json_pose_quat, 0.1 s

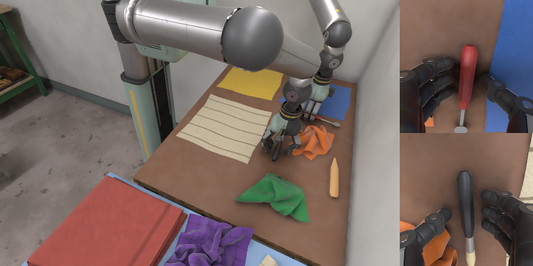R 493 -101 819, 0 -1 -100, -100 -1 0, 39, tips 0 -29 145, 23 27 146, 0 27 146, -23 28 146. L 555 142 818, 0 1 -100, 14 99 1, 34, tips 0 27 145, 23 -25 146, 0 -25 146, -23 -25 146. Base. Camera 510 -705 1429, -34 63 -70, 89 45 -2
{"right": {"position": [0.493, -0.101, 0.819], "rotation": [0.006, 0.710, -0.704, 0.004], "gripper": 0.039, "thumb": [0.000, -0.029, 0.145], "index": [0.023, 0.027, 0.146], "middle": [0.000, 0.027, 0.146], "ring": [-0.023, 0.028, 0.146]}, "left": {"position": [0.555, 0.142, 0.818], "rotation": [0.001, -0.068, -0.998, -0.003], "gripper": 0.034, "thumb": [0.000, 0.027, 0.145], "index": [0.023, -0.025, 0.146], "middle": [0.000, -0.025, 0.146], "ring": [-0.023, -0.025, 0.146]}, "base": [0.000, 0.000, 0.000]}

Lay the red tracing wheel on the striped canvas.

{"right": {"position": [0.493, -0.100, 0.820], "gripper": 0.036, "thumb": [0.000, -0.027, 0.145], "index": [0.023, 0.025, 0.146], "middle": [0.000, 0.025, 0.146], "ring": [-0.023, 0.025, 0.146]}, "left": {"position": [0.554, 0.142, 0.818], "gripper": 0.030, "thumb": [0.000, 0.023, 0.145], "index": [0.023, -0.023, 0.146], "middle": [0.000, -0.023, 0.146], "ring": [-0.023, -0.023, 0.146]}}
